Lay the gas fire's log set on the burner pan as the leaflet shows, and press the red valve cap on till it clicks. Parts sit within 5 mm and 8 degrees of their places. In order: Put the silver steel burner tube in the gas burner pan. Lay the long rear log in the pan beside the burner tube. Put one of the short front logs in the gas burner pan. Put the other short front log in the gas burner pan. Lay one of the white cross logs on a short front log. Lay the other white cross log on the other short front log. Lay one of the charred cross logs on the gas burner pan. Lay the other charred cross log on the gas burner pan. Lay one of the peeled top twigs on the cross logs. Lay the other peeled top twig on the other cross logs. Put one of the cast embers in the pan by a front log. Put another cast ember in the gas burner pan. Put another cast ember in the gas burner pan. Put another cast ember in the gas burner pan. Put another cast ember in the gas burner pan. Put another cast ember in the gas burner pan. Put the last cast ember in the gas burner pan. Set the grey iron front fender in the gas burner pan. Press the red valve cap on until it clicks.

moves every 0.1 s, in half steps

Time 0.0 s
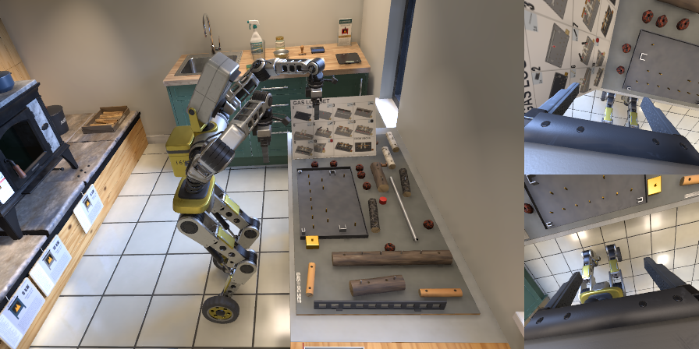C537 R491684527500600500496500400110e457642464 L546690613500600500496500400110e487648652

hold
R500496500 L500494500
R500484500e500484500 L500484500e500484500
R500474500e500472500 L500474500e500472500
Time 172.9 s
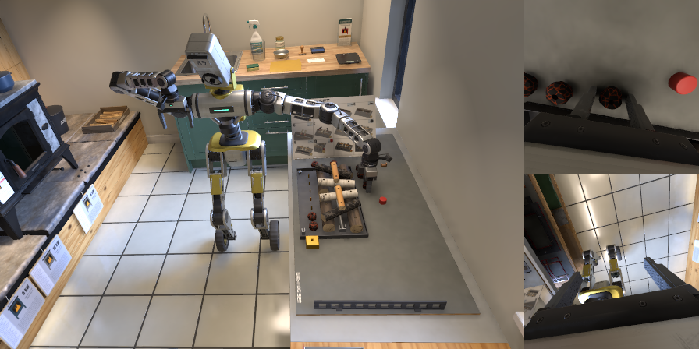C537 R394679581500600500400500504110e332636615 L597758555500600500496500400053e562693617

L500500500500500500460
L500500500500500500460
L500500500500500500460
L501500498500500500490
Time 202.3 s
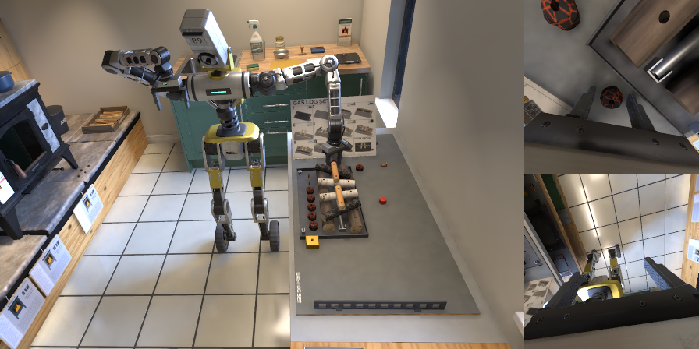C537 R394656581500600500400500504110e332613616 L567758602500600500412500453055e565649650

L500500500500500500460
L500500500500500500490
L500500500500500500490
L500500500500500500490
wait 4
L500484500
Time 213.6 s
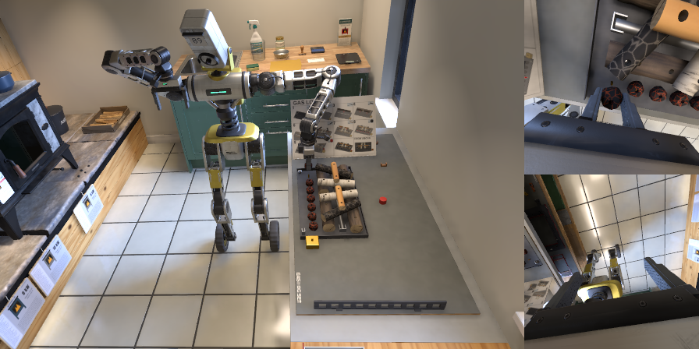C537 R394656581500600500400500504110e332613616 L534744580500600501496501400033e566658637

L500548500
L502528501
L500512500
hold
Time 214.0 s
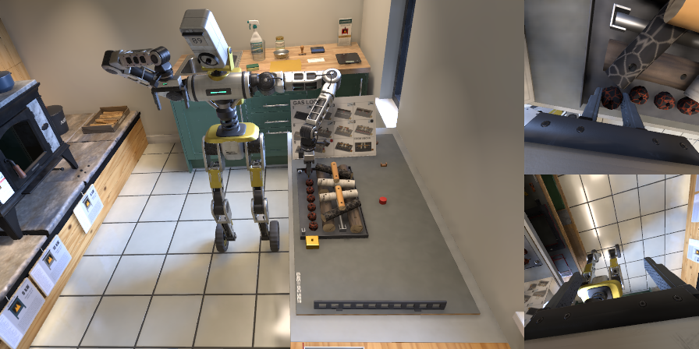C537 R394656581500600500400500504110e332613616 L534749580500600500496500400033e566661635

L500500500
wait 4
L502508501
L502518501
L500526500
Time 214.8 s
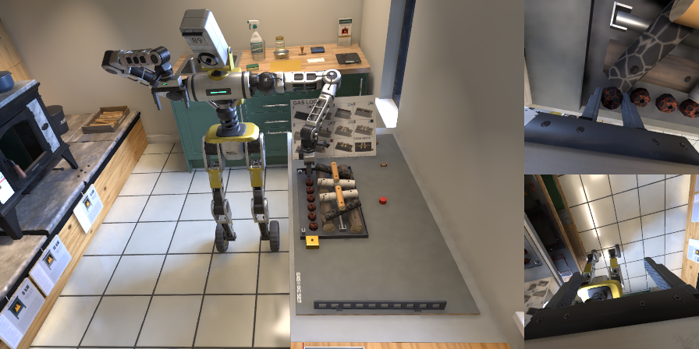C537 R394656581500600500400500504110e332613616 L535752580500600500496500400033e566661635

L500528500
L500526500
L500520500
L500510500
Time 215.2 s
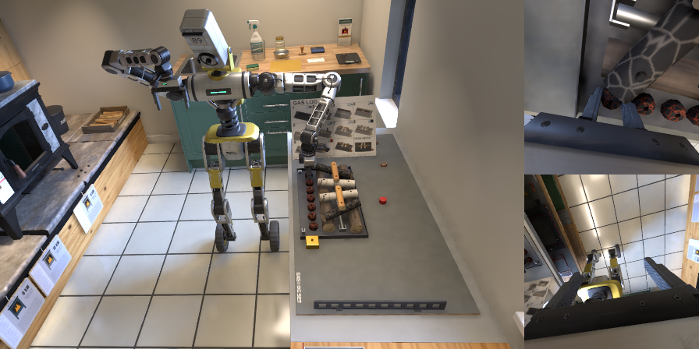C537 R394656581500600500400500504110e332613616 L535757580500600500496500400033e566664633

hold
L500500500
hold
hold
L500500500500500500514
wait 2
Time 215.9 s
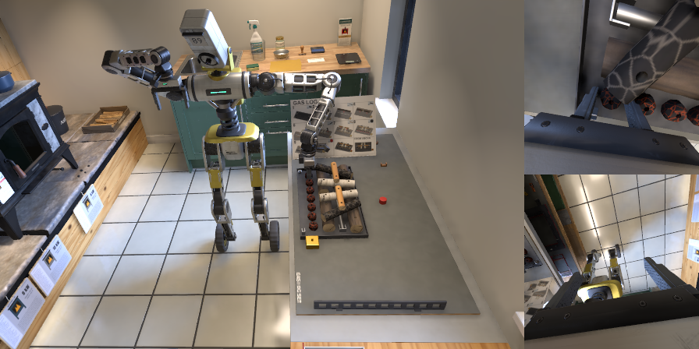C537 R394656581500600500400500504110e332613616 L535757580500600500496500400047e566664633

hold
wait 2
L500488500
L500472500
L500444500
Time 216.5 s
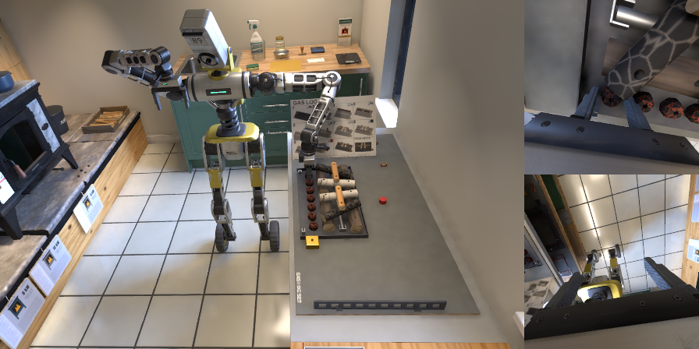C537 R394656581500600500400500504110e332613616 L535754580500600500496500400047e566663634

L502424496
L502422486
L506432468500500500493
L515454436
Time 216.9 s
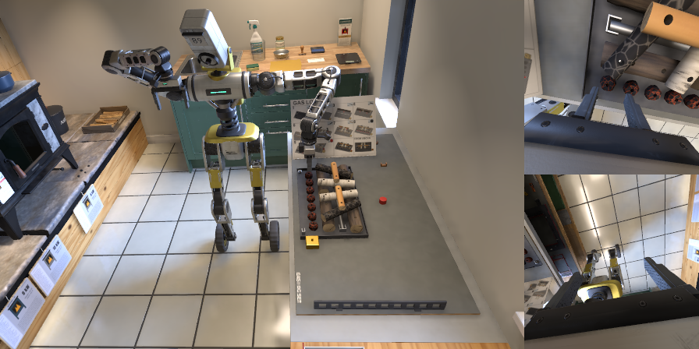C537 R394656581500600500400500504110e332613616 L535738577500600500496500400040e566658637

L522474411500500500495
L526486395
L526488389500502500495e480554420
L525490392e474544419
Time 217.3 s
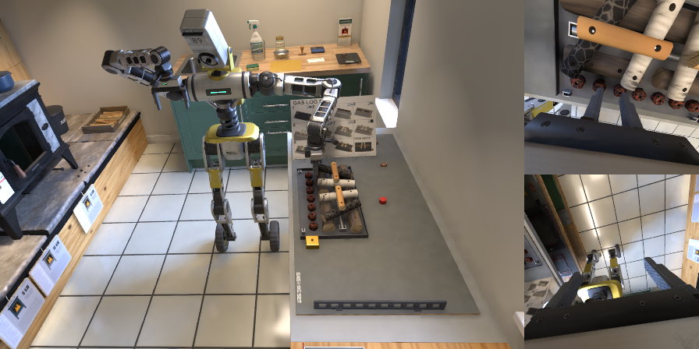C537 R394656581500600500400500504110e332613616 L541734556500600500496500400030e564669623

L523490400498500499497e471532422
L519494418498500499500
L515494436
L512496457
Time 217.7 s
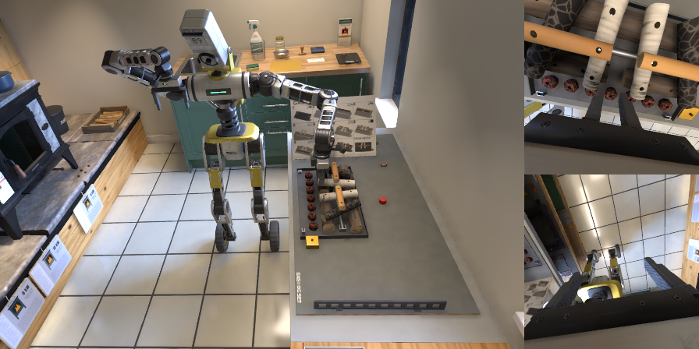C537 R394656581500600500400500504110e332614616 L545732538499600500495500400027e558675609

L508498473
hold
hold
hold
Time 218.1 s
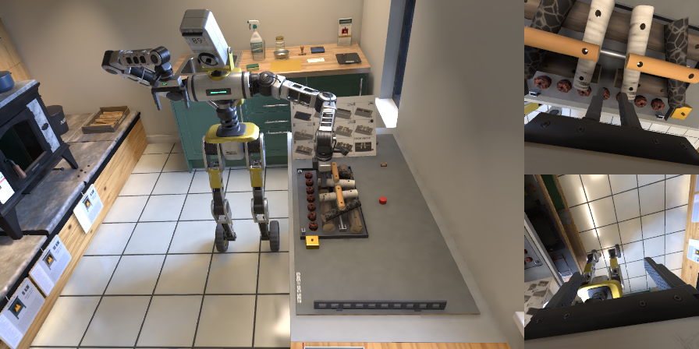C537 R394656581500600500400500504110e332614616 L546732535500600500495500400027e557676606

hold
B501500500
B505500500
B511500500
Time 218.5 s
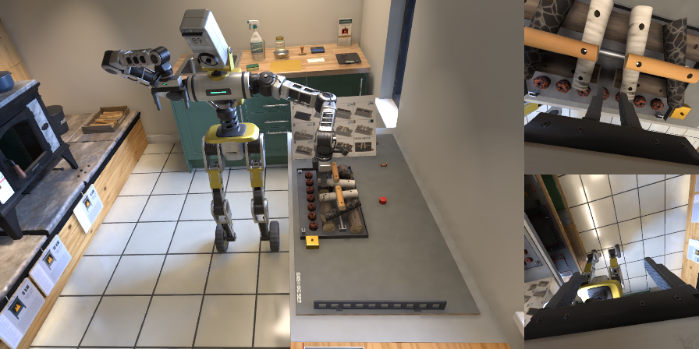C537 R394656580500600500400500504110e332614615 L546732534500600499496499400027e557676606

B519500500
B528500500
B536500501
B543500501
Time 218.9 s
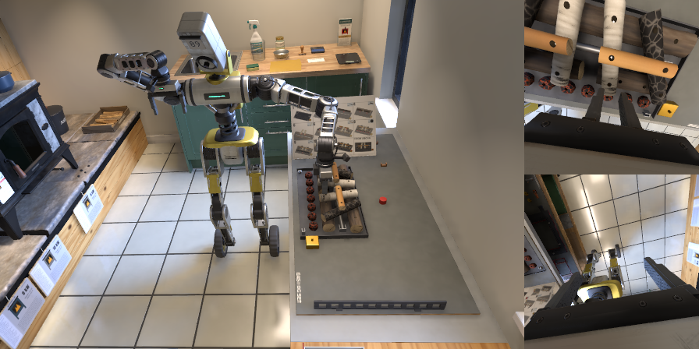C537 R394656568500600500400500504110e331613604 L545732521500600499496499400027e556675595

B549500501
B555500500
B560500501
B565500501
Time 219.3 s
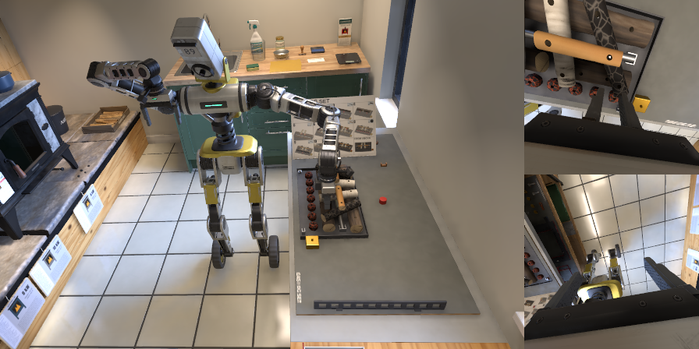C537 R393656543500600500400500504110e331614581 L544732497500600499496499400027e555675572

B568500501
B570500500
B571500501
B572500501
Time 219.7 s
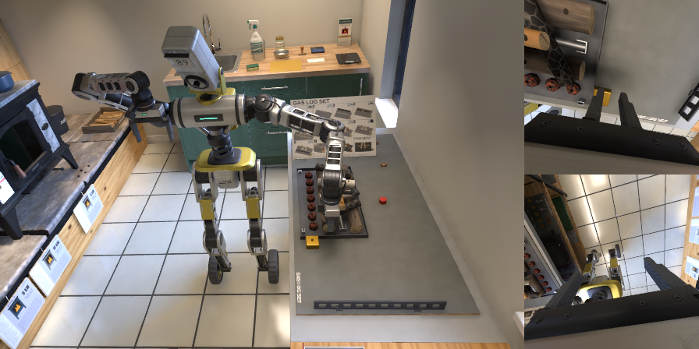C537 R392656513500600500400500504110e329614551 L543732467500600499496499400027e554676543

B572500501
B571500501
B569500501
B565500501
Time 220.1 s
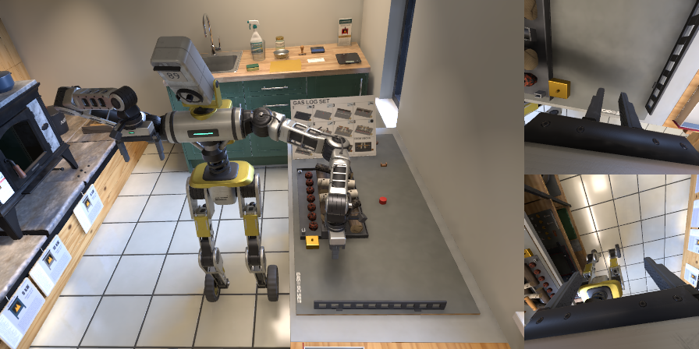C537 R391656483500600500400500504110e328614520 L543732437500600500496500400027e553676513

B561500501
B556500501
B550500500
B544500500
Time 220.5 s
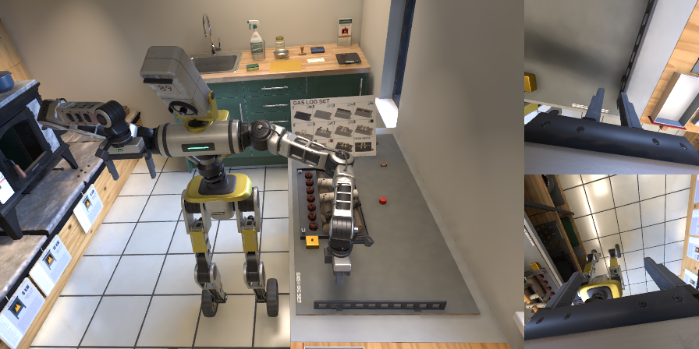C537 R390656459500600500400500503110e328614496 L542732414500600500497500400027e552676489

B537500500
B530500501
B522500500
B513500500
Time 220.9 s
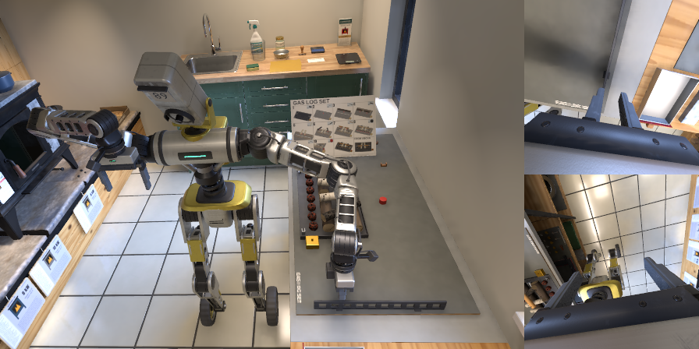C537 R390656448500600500400500503110e327614482 L542732403500600500497500400027e552676475

B505500500
hold
hold
hold
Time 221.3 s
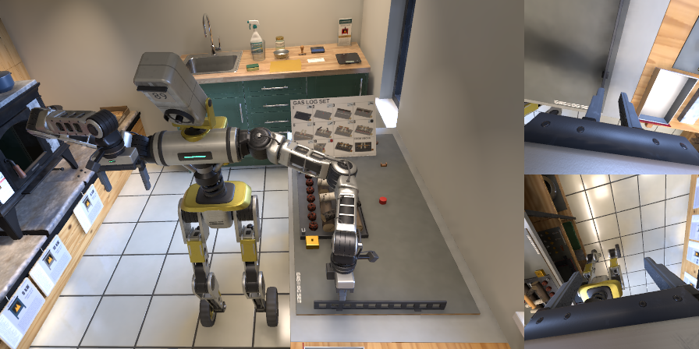C537 R390656448500600500400500503110e327614481 L542732403500600499497499400027e552675474

hold
hold
hold
L497512496
L495526491
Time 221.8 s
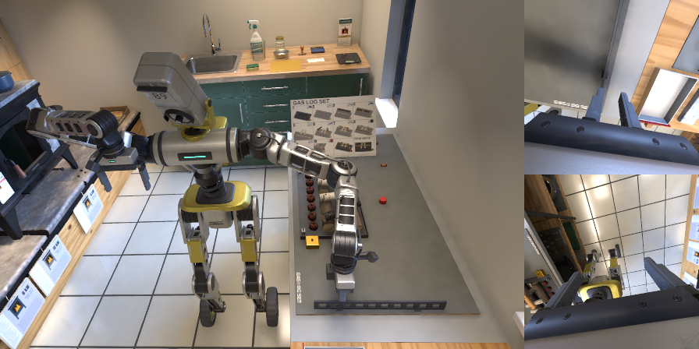C537 R390656447500600500400500503110e327613481 L542733402500600499497499400027e552676474

L493542486500502500500
L493548481
L493540486
L495526491
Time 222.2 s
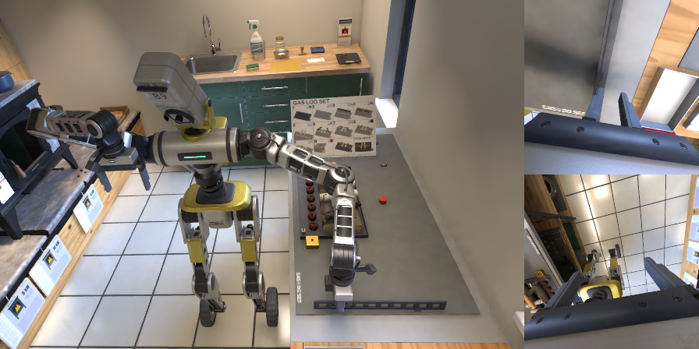C537 R390656447500600500400500503110e327614481 L540742399500600500496500400027e549680471

L500512496
hold
hold
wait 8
L499500502
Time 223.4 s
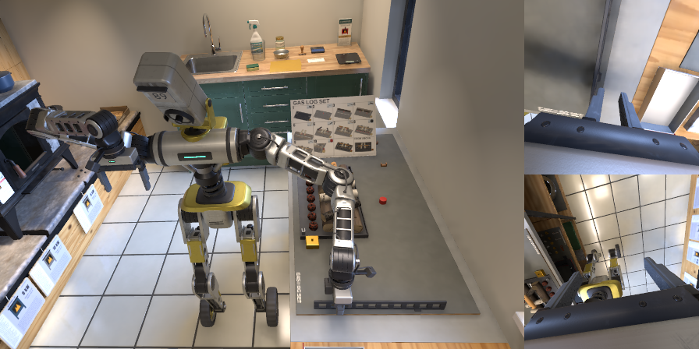C537 R390656447500600500400500503110e327614481 L540743398500600499496499400027e548680470

hold
hold
hold
L514500504
